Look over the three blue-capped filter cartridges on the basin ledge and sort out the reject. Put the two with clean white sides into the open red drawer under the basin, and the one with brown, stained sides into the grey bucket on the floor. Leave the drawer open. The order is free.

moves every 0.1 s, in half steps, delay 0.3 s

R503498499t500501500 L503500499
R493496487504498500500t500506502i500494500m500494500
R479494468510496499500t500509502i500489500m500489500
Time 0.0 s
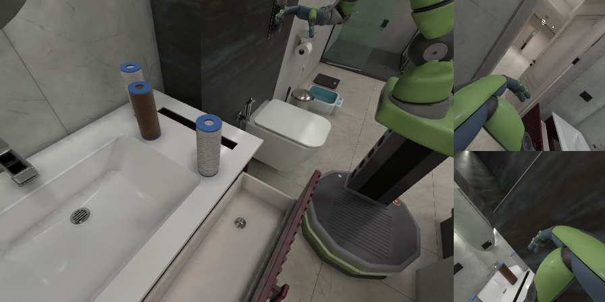C547 R568560470446526420416481551118t515472641i523610644m506610644e613473456 L650547288406531513515502599118t515527641i523390644m506390644e760458324

R457490440520492497500t500508502i500498500m500499500
R438488412527488496500t500517503i500493501m500497500
R426482394535484494500t500502500i500497500m500497500 L503498499
R418480383539480491500t500508502i500491501m500493500
R415476379541478491500t500494498i500501499m500498500
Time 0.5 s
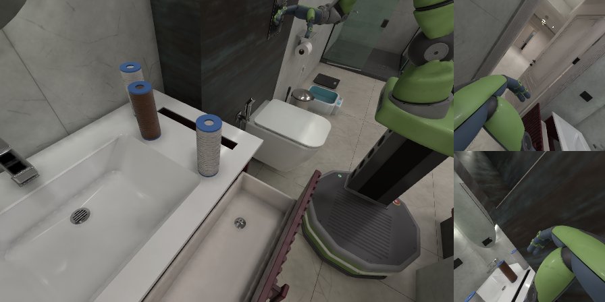C547 R562560463449533420414478546105t515484644i523604644m506605644e618468451 L650547288406531513514502599118t515527641i523390644m506390644e760458324

R415476376542478489500t500502500i500497500m500498500
R416476375542480489500t500494498i500502499m500500499
R417476376543480487500m500499500
R418478374545480488500m500501500
R419478372545480488500
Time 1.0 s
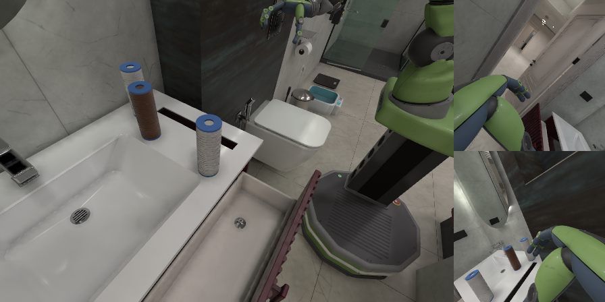C547 R546557439464557426407475526096t515487644i523597644m506599644e633459442 L650547288406531513515502599118t515527641i523390644m506390644e760458324

R421482369546480491500
R422486367543482492500
R424492368544482494500
R427498367542484498500
R430504369540486501500
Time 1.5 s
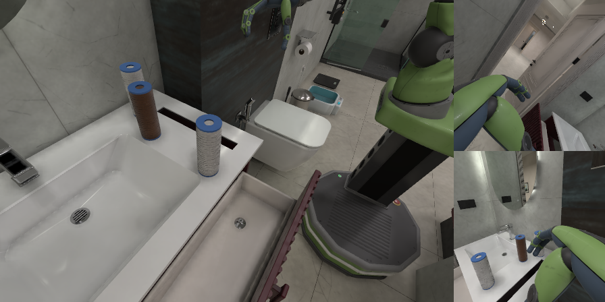C547 R530555414479579443403478505102t515483643i523599644m506600644e638457439 L650547288406531513515502599118t515527641i523390644m506390644e760458324

R435510372537486504500
R439514374534488505500
R440520372534488509500
R441526370532490513500e407538470
R442530368530490516500
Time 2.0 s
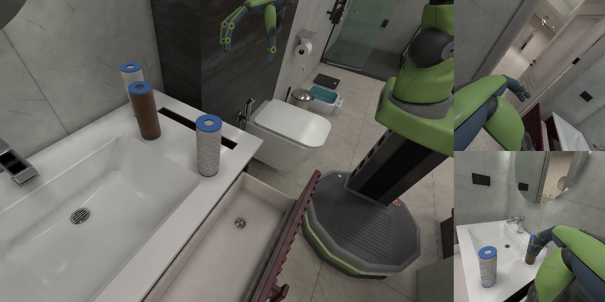C547 R517558389484592465403479489102t515483643i523599644m506600644e626460436 L650547288406531513514502599118t515527641i523390644m506390644e760458324

R443534371527490521500
R447536376523492524500
R456536388520492522500
R465534408516494520500
R476524435512496516500
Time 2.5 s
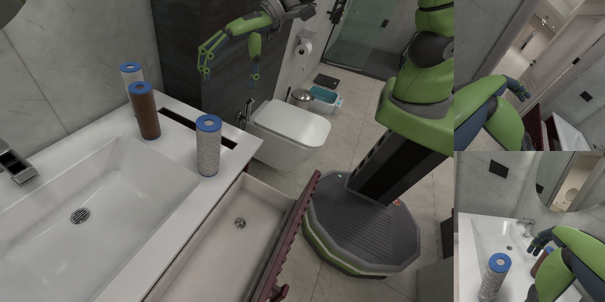C547 R504565365477596483406473477102t515483643i523599644m506600644e607469429 L650547288406531513514502599118t515527641i523390644m506390644e760458324

R489514462
hold
hold
R502498501499500502500
hold
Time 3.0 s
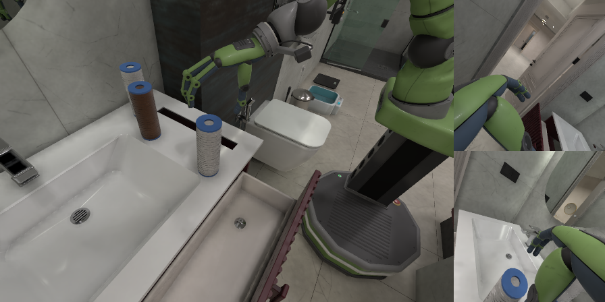C547 R499570352468594490410466472102t515483643i523599644m506600644e597476423 L650547288406531513515502599118t515527641i523390644m506390644e760458324

hold
hold
R496524500t500503500i500497500m500498500
R487552500t500503502i500495500m500495500e462534500
R485582499t500505500i500495500m500495500e445552500
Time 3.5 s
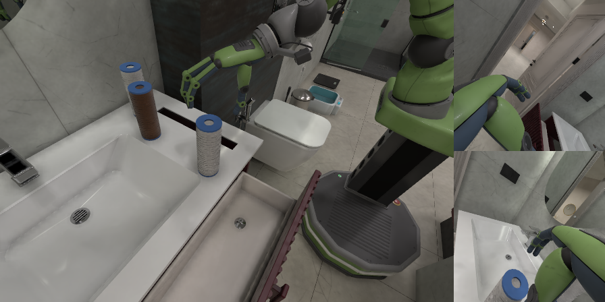C547 R498570352467594490410466472102t515483643i523599644m506600644e597476423 L650547288406531513515502599118t515527641i523390644m506390644e760458324

R487592500t500504501i500499500m500501500
R495584502t500508503i500494500m500498500
R499568502t500498502i500499500
R502540501t500500498
R504520500t500505501i500497500m500498500
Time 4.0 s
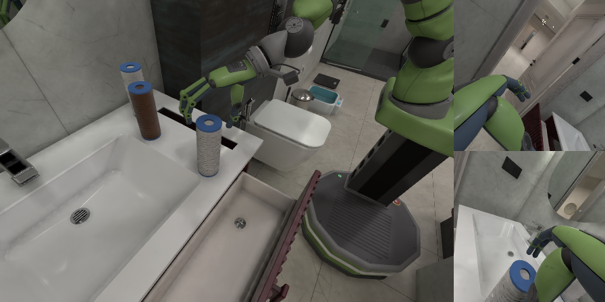C547 R496585352467594490410466472092t515489645i523594644m506597644e589484423 L650547288406531513515502599118t515527641i523390644m506390644e760458324

Rt500502497i500501500m500499500
hold
hold
hold
hold
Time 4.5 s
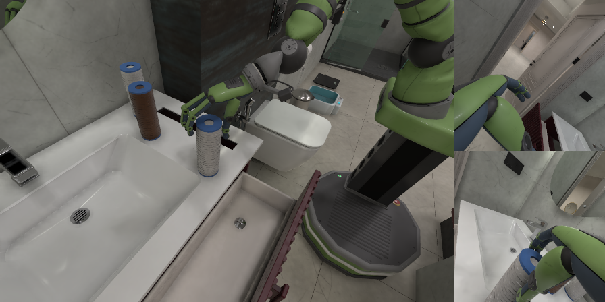C547 R496590352467594490410466472089t515489644i523592644m506593644e586487423 L650547288406531513515502599118t515527641i523390644m506390644e760458324

hold
R504494502
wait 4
R504500500t500506501i500494500m500494500
R504502500t500511502i500488500m500489500
Rt500512502i500488500m500488500
Rt500511502i500488500m500488500
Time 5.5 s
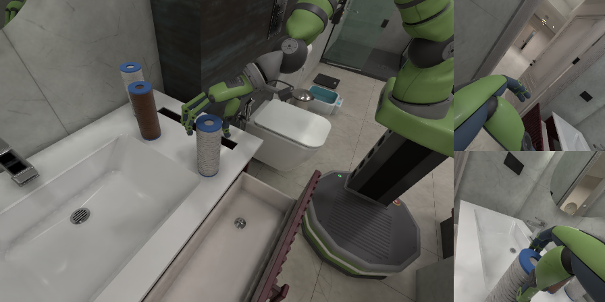C547 R496590352467594490410466472090t515488643i523593644m506593644e586487423 L650547288406531513515502599118t515527641i523390644m506390644e760458324

Rt500499500i500501500m500488500
Rt500505501i499496499m500499499
Rt500516503i499490498m500498498
Rt500528505i499484498m500496498
R502498501t501528504i499482497m500492498
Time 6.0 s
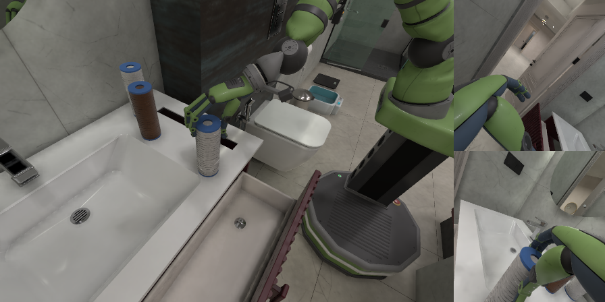C547 R496590352467594490410466472070t515496644i523583644m506580644e586487423 L650547288406531513515502599118t515527641i523390644m506390644e760458324

Ri498480497m500490498
R503484499i498479496m500488497
R504462497
R514446483500494500500
R532444458500484500500
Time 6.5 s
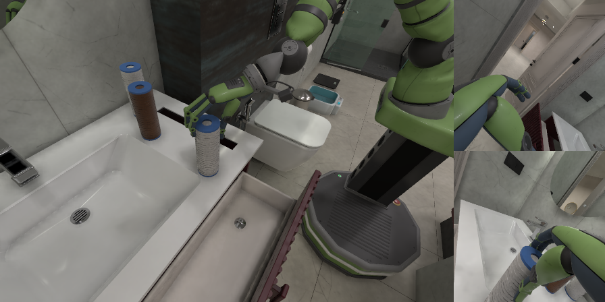C547 R496590352467594490410466472063t515505647i523584644m506582644e586487423 L650547288406531513515502599118t515527641i523390644m506390644e760458324

R552456428500474500500
R569474403499466502500e505494491
R576494389497460501500
R576514380497456501500
R564538382498456499500
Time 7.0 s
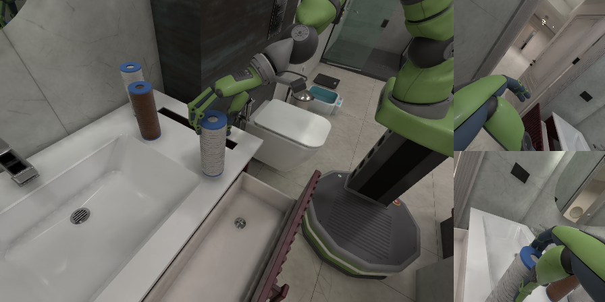C547 R502582342469594486414466462063t515505647i523584644m506582644e590482421 L650547288406531513515502599118t515527641i523390644m506390644e760458324

R546566391500460500500
R525596407500466500500
R506618426500472500500e419616477
R491632445500478500500
R485638460500482500500
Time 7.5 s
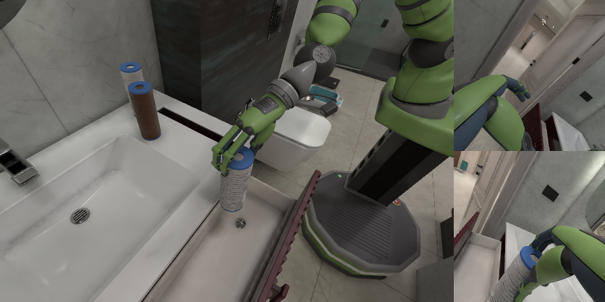C547 R514591319474594478428466440063t515505647i523584644m506582644e583491417 L650547288406531513515502599118t515527641i523390644m506390644e760458324

R483642473t501520501m500489498
R488644480499492502500
R492646489e452642497
R496646495499496502500e459646500
R499642497e470638502
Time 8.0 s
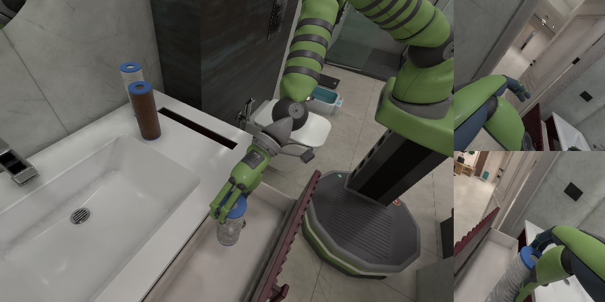C547 R511619310477594476435466432064t515503646i523583644m506582644e569516413 L650547288406531513515502599118t515527641i523390644m506390644e760458324

R500634500e479628498
R503618499e486618497
R504600502
R504580500
R504560502
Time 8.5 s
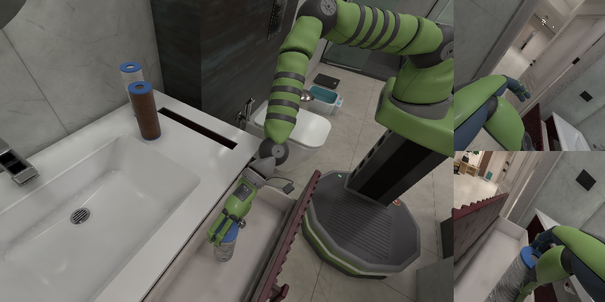C547 R510647310477594475437466430065t515503646i523583644m506582644e562543412 L650547288406531513515502599118t515527641i523390644m506390644e760458324

R502538501
R502520501
hold
hold
hold
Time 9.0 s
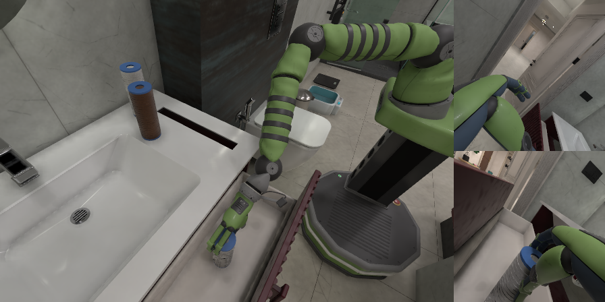C547 R510659310477594475437466431065t515503646i523583644m506582644e562555412 L650547288406531513515502599118t515527641i523390644m506390644e760458324

Rt501511502i499490499m500495499
R502498501t500499500i500499500m500499500
Ri500501500m500501500
Rt500499500i500502500m500502500
Rt500499500i500502500m500502500
R503492499t500498500i500502500m500503500
R503472499t500490498i500508500m500508500
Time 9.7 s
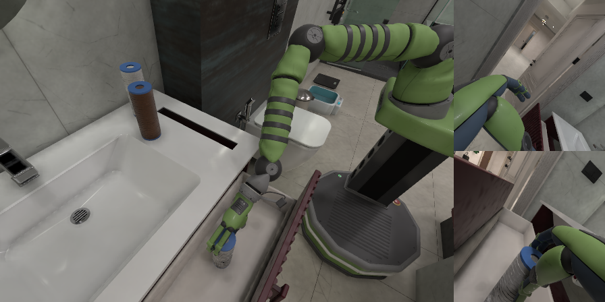C547 R510660310477594475437466431069t514500646i524586644m506583644e562555412 L650547288406531513515502599118t515527641i523390644m506390644e760458324

R503444499t500486500i500513500m500513500
R502408501t501489499m500513500
R500378504t501492498e507392508
R495360509500502500500t500494497e513376509
R491352516t500496498e521368511
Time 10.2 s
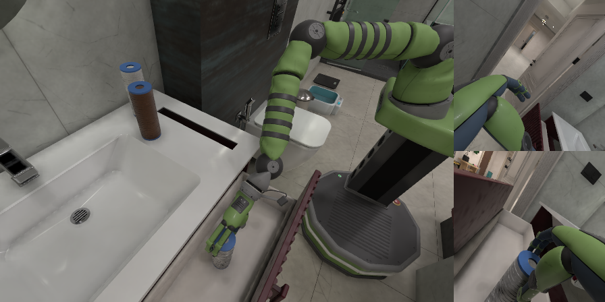C547 R510653310477594475437466431094t515488646i524598644m506596644e562549412 L650547288406531513515502599118t515527641i523390644m506390644e760458324

R483352527501504498500e527368513
R475356539500508500500e533374518
R463364555502510501500e537384524
R454374568502512501500
R444386583502514501500
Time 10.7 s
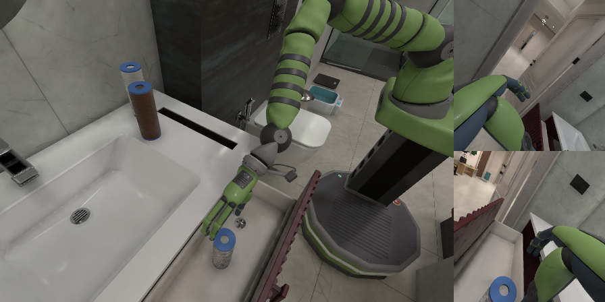C547 R508626313476594475435466432102t515483643i524599644m506600644e566524415 L650547288406531513515502599118t515527641i523390644m506390644e760457324

R437396591500516500500t500501500
R431408597499518502500
R429416602501518503500
R427424606501518503500
R424430611501520503500
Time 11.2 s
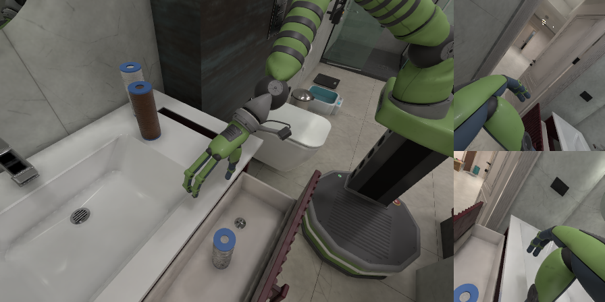C547 R496604329473594478429466438102t515483643i524599644m506600644e574505422 L650547288406531513515502599118t515527641i523390644m506390644e760458324

R421436612499520502500
R420442614501520503500
R419446615499520502500
R419450615501520503500
R420454618499520502500
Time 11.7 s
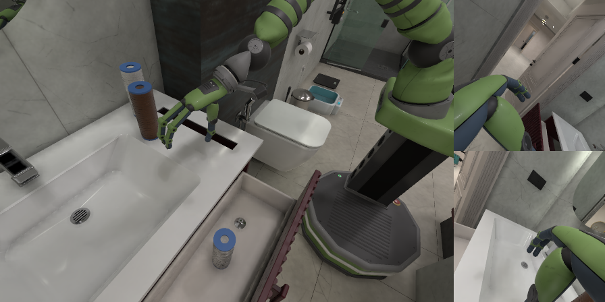C547 R480590350470594482422465448101t515483643i524599644m506600644e579497427 L650547288406531513515502599118t515527641i523390644m506390644e760458324

R421456616501520503500
R420458618498522504500
R418458617500522504500
R417460619498522504500
R417462619498524504500
